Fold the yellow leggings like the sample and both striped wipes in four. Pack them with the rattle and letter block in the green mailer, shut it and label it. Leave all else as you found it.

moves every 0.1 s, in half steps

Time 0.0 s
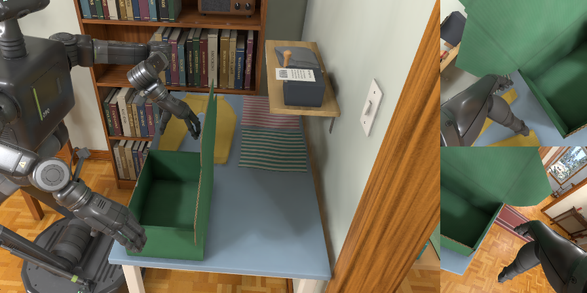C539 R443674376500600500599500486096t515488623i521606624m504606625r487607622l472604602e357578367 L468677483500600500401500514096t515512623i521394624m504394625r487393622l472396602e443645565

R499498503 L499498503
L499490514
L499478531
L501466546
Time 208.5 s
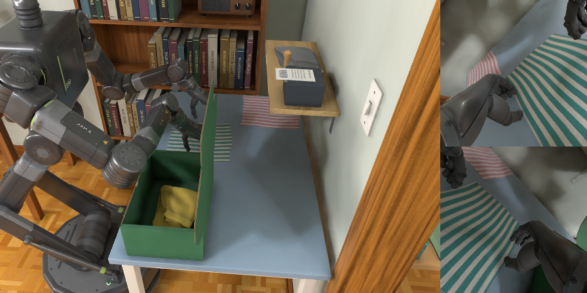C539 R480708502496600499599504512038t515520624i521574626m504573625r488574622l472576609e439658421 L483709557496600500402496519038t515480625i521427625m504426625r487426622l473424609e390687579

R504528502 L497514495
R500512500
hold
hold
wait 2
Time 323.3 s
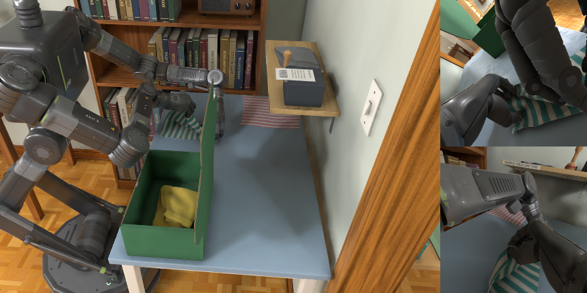C539 R468698554519584551596474506000t516542623i521556626m504556625r488551622l472552609e435665448 L493716536501600499508501600040t515482624i521427625m504427625r487432622l472429610e425667581

hold
hold
R499498498
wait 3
R494504501498500501500
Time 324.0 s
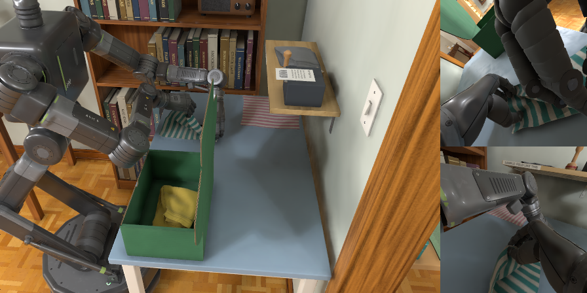C539 R468698554519584551596474506000t516542623i521556626m504556625r488551622l472552609e435665448 L493716536501600499508501600040t515482624i521427625m504427625r487432622l472429610e425667581

R489508501495500503500
R488512502493500504500
R488510502494502506500
R488512502494502506500e500496516
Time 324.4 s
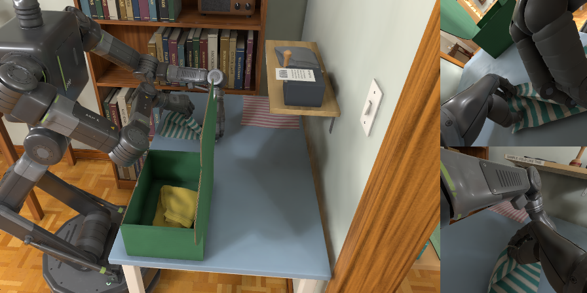C539 R466700555517586548597477507000t516542623i521556626m504556625r488551622l472552609e434665450 L493716536501600499508501600040t515482624i521427625m504427625r487432622l472429610e425667581

R488510502493502504500
R488508500493500504500
R488506495492500507500
R488506491492502507500
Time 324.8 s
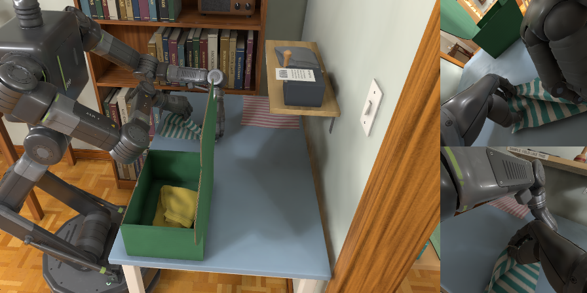C539 R464703555514589543598481507000t516542623i521556626m504556625r488551622l472552609e434665452 L493716536501600499508501600039t515481624i521427625m504427625r487432622l472429610e425667581

R488506491494502506500
R488506491494502506500
R488506491494500506500
R492502493496500505500
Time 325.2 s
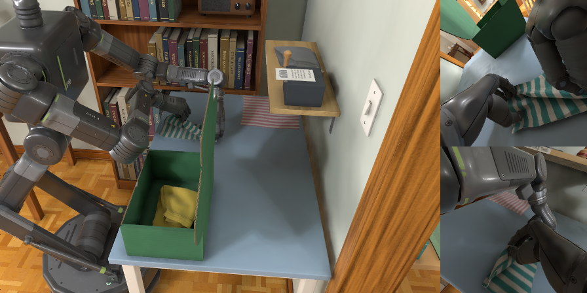C539 R461704553511591539599485507000t516542623i521556626m504556625r488551622l472552609e434665453 L493716536501600499508501600040t515481624i521427625m504427624r487432622l472429610e425667581

hold
hold
hold
R496498493497500502500
R492500486494502501500
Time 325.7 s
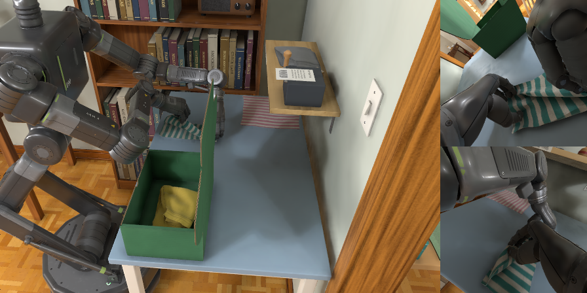C539 R461705552510592538599487507000t516542623i521556626m504556625r488551622l472552609e434665453 L493716536501600499508501600040t515481624i521427625m504427624r487432622l472429610e425667581

R490500483492504502500
R489500481490504503500
R490500483491502505500
R490500483493502504500
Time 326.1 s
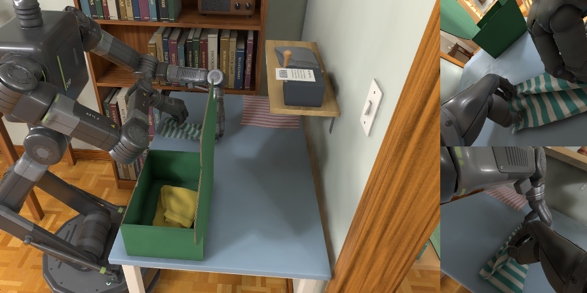C539 R459705549508594532599489505000t516542623i521556626m504556625r488551622l472552609e434665452 L493716536501600499508501600040t515481624i521427625m504427624r487432622l472429610e425667581

R492500482493504504500
R490500483490504503500
R490500483490502503500 Lm500500501
R488502484490502503500
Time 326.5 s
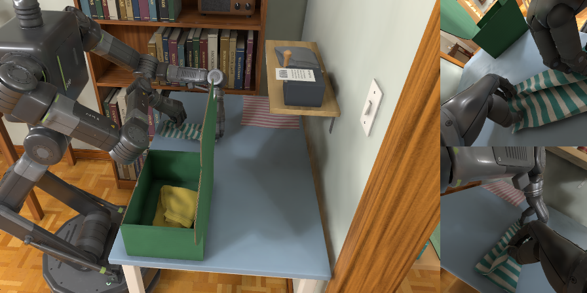C539 R458706546507596527600492504000t516542623i521556626m504556625r488551622l472552609e434665452 L493716536501600499508501600040t515482624i521427625m504427624r487432622l472429610e425667581

R490504483493504504500e503496501
R491508484493504504500 Li500501500l500501500
R494508485493504504500
R494510485491504505500
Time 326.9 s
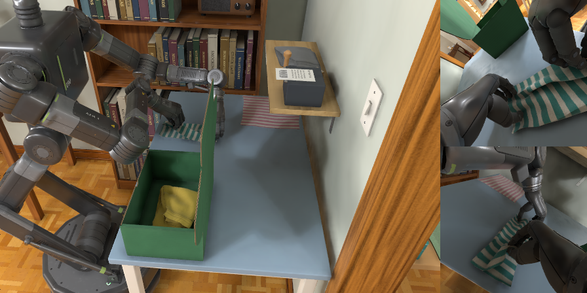C539 R456707542505598521600495502000t516542623i521556626m504556625r488551622l472552609e434665452 L493716536501600499508501600039t515482624i521427625m504427625r487432622l472430610e425667581

R492508486491504505500
R492508486491504505500
R492508486493504504500
R492508486492504502500
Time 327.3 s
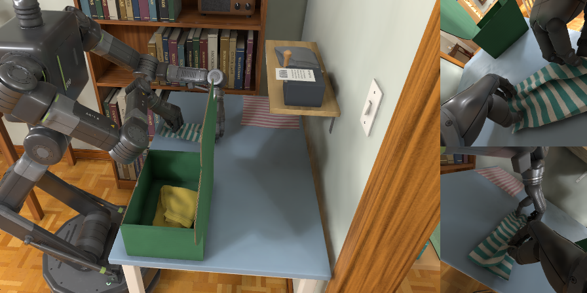C539 R454709540502599516600498499000t516542623i521556626m504556625r488551622l472552609e434665453 L493716536501600499508501600039t515482624i521427625m504427625r487432622l472430610e425667581

R492510486490506503500
R492508486491504505500
hold
R497500495
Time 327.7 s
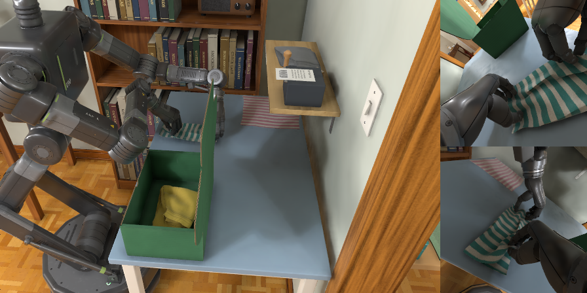C539 R453711537500599510600500497000t516542623i521556626m504556625r488551622l472552609e433666453 L493716536501600499508501600039t515482624i521427625m504427625r487432622l472430610e425667581

Lr500501500
hold
R499498498
hold
R498500497498502501500 Lt500502500i500497500m500497500r500496500l500496500
R498502497496500505500 Lt500507501i500491501m500491501r500487501l500488501
R497504495493500508500 Lt500511500i500487500m500486500r500483500l501485500
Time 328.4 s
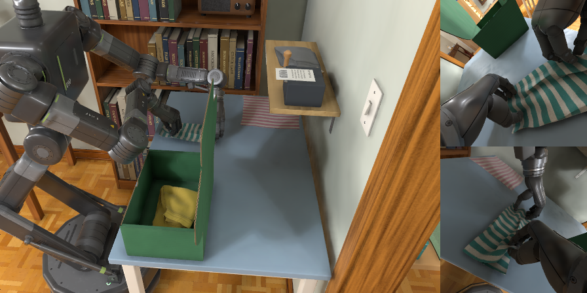C539 R453712537499600509600502496000t516542623i521556626m504556625r488551622l472552609e433666454 L493716536501600499508501600044t515483624i521424625m504425625r487428622l472425610e425667581

R497504495493500508500 Lt500512500i500488500m500487500r500486500l500486499
R494502497t500504498i500497498m500500499r500504500l500504501 Lt500510500i500492500m499490500r500491499
R495500499498500501500t500493500i500506499m500507500r500512501l499509501 Lt500507500i500497500m499493500l500496499
R492498498t499484501i500512500m500512500r500516501l500517500 Lt501506500
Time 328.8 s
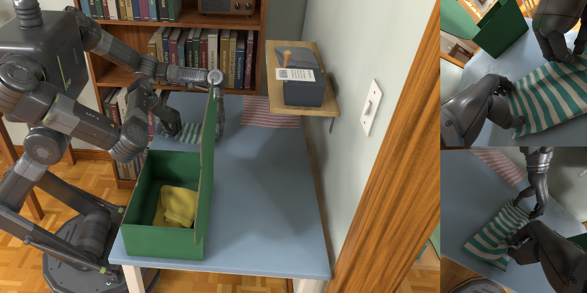C539 R452713536495600506600505496002t515541623i521557625m504558625r487555622l472556610e433666455 L493716536501600499508501600066t514493625i521412626m504412625r487413621l472410609e425667581

Rt500483502i500513501m500511501r500510499l500513500 Li500501500m500496501
R492496498t500489501r500508499
R493498500i500503500l501505500 Lt501499500i500501500m500500501r500504500l500503500
R492498498m500501500 Lt500492500i500503500m500502500l500504500
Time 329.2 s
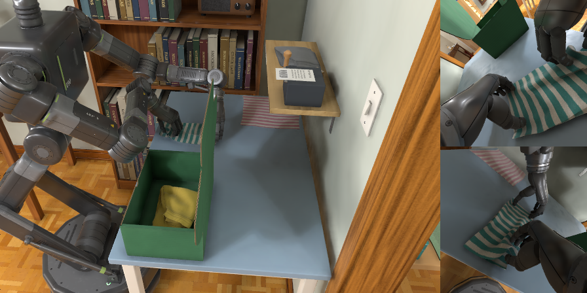C539 R451713536495600506600505496029t515525624i521569626m504569626r487569621l472570610e432666455 L493716536501600499508501600069t515495625i521413625m504410625r487413621l473412610e425667581

R492498498 Lt500486500i500506500m500504500l500503500
R492496498 Lt500487500i500506500m500505500r500502500l499500499
R493496500 Lt500492500m500505500r500504500l499500498
R493496500 Li500503500m500505500r500506500l499502498
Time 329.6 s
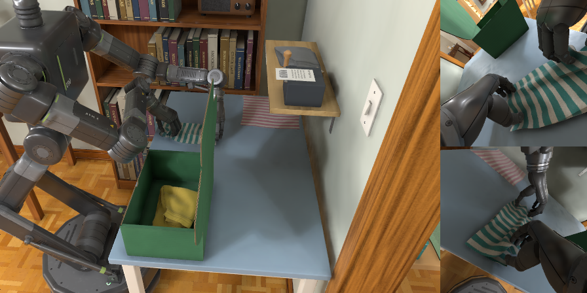C539 R450712536495600506600505496030t515525624i521569625m504569626r487570621l473572610e432666455 L493716536501600499508501600053t515484625i521419625m504414625r487417621l473419611e425667581

R495498499t500498500i500502500m500502500r500502500l500502500 Li500503500m500505500r500507500l499504498
R493498500t500492500i500507500m500507500r500508500l500507500
R492498498t500487500i500512500m500512500r500513500l500512500 Li500502500m500503500r500504500l500503500
R492496498t500485500i500515500m500515500r500515500l500515499 Lm500503500r500503500
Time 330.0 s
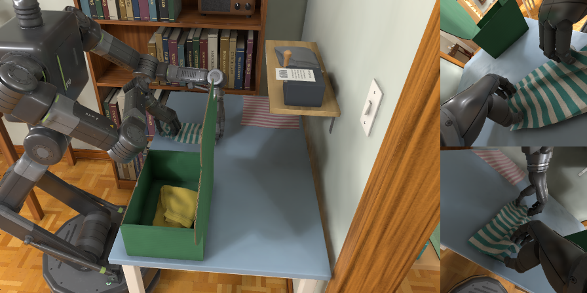C539 R449712536495600506600505496039t515520624i521574625m504574626r487575621l473577610e432667455 L493716536501600499508501600048t515483625i521422625m504419625r487424621l472422609e425667581

R494496497 Ll500502500
R493496500 Li500501500r500502500l500502500
R493498500l500501500 Lm500502500
R493498500e504494502 Lr500502500l500502500
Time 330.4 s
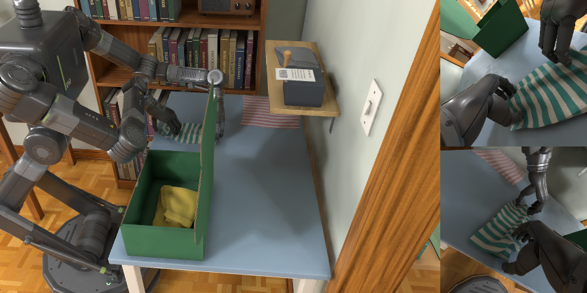C539 R448712536495600506600505496064t515507624i521587625m504587626r487587621l473589609e431667455 L493716536501600499508501600046t515483625i521423626m504421625r487427621l472425609e425667581

R492496498e504494502 Li500501500
R493496500
R492496498 Lm500501500
R493496500
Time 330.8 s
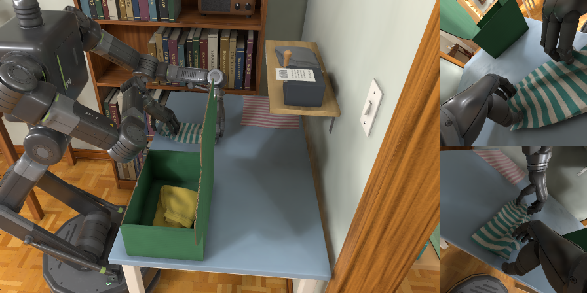C539 R446712536495600506600505496065t515507624i521587625m504587626r487587621l473589609e432666455 L493716536501600499508501600045t515483625i520424626m504422625r488429621l472426609e425667581

R493496500
R493498500 Li500501500m500501500r500501500l500501500
R492496498
R493488495499498498500
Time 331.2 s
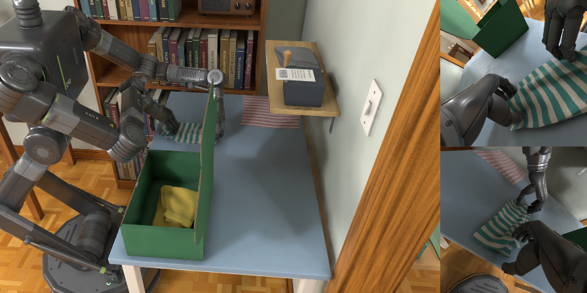C539 R445711536495600506600505496065t515507624i521587625m504587626r487587621l473589609e431667456 L493716536501600499508501600044t515483625i520424626m504423625r488429621l472427609e425667581

R495480491499496498500 Lt500498500m500501500
R496474489501494497500
R496472489501496497500
R494472490500496496500
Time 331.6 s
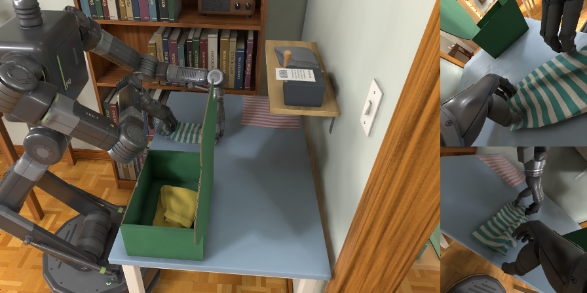C539 R444707535497600506600504499065t515507624i521587625m504587626r487587621l473589609e433666454 L493716536501600499508501600044t515483625i520425626m504423625r488429621l472427609e425667581

R494472490500496496500 Lm500501500
R494472490500494496500
R494474490500494496500 Ll500501500
R496482493 Li501501500
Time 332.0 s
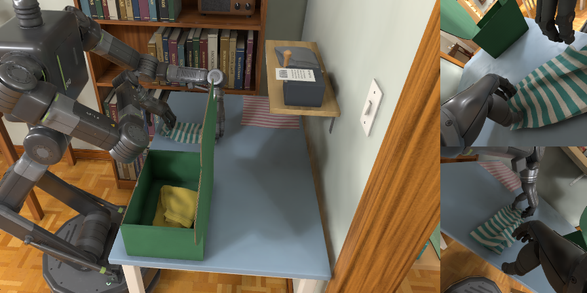C539 R443702533500600505600500503065t515507624i521587625m504587626r487587621l473589609e434664453 L493716536501600499508501600043t515482625i520425626m504424625r488429621l472427609e425667581

hold
Lr500501500
R499498498
Lt500498500m500501500
R503500501501500497500
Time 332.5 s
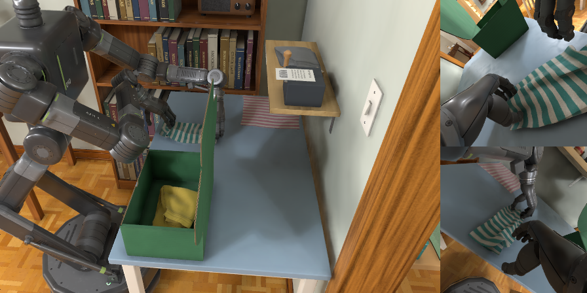C539 R443701533500600505600500503065t515507624i521587625m504587626r487587621l473589609e434664452 L493716536501600499508500600043t515482625i521426626m504424625r488430621l472428609e425667581

R512502505502500487500
R518506508504500479500 Lt500497500l500501500
R520508511505498476500e492508502
R520508511506498478500e483520503 Li500501500m500501500
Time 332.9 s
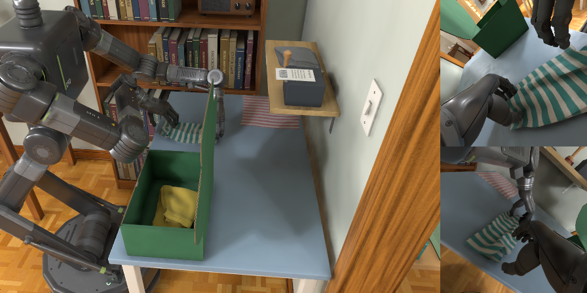C539 R447703535513599508599487503065t515507624i521587625m504587626r487587621l473589609e434664453 L493716536501600499508500600041t515481625i521426626m504424625r488430621l472429609e425667581

R520508511506500478500e476528502 Lr500501500
R519508510505500476500e473528501
R520508511505500476500e471526502 Lm500501500l500501500
R518510508503500482500e473524501 Li500501500
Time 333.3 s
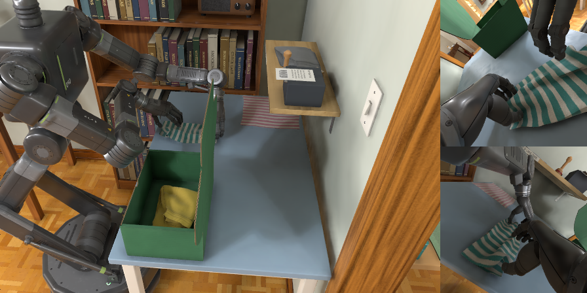C539 R452704537527596511596472503065t515507624i521587625m504587626r487587621l473589609e429670453 L493716536501600500508500600040t515481625i521426626m504425625r488431621l472429609e425667581

R514514504503500489500e478522499
R511514499e482518497 Lt501498499m500501500r500501500
R508514498e484516496
R507516496500500500500e486512496
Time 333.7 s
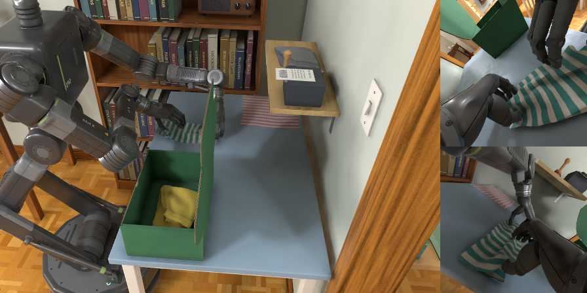C539 R455707538530595512595469503065t515507624i521587625m504587626r487587621l473589609e425673452 L493716536501600499508501600038t515480624i521427625m504426625r488432621l472430609e425667581

R507518496e491508496
R509514495 Lt500499500
R511508496
R514502497
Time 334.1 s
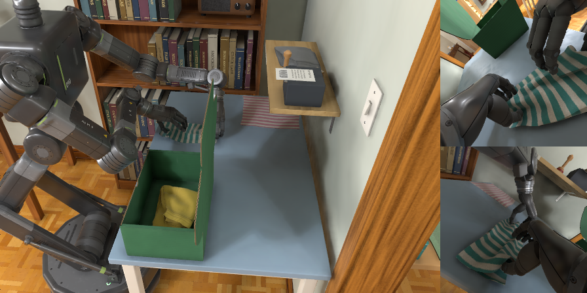C539 R457710537530595511595469503065t515507624i521587625m504587626r487587621l473589609e424675452 L493716536501600499508501600038t515479624i521427625m504426625r488432621l472430609e425667581

R516500496
R514498497
R514500497
R514500497
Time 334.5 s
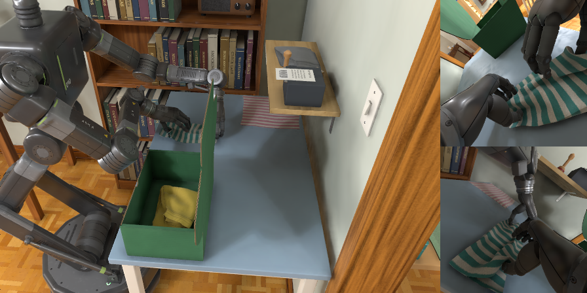C539 R460711537530595512595469503065t515507624i521587625m504587626r487587621l473589609e425674451 L493716536501600499508501600038t515479624i521427625m504426625r488432621l472430609e425667581

R516500496
R514500497
R514500497
R511500496
